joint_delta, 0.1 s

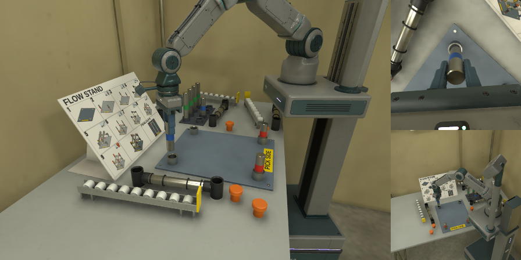R joints -29 55 4 77 -4 47 6, 588 323 892, 1 0 -100, 48 -88 0, 27. Torso joints 590. Base. Camera 487 1030 1227, 2 -90 -43, -100 -2 0

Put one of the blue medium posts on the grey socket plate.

R500504501505498492496490 B500500500
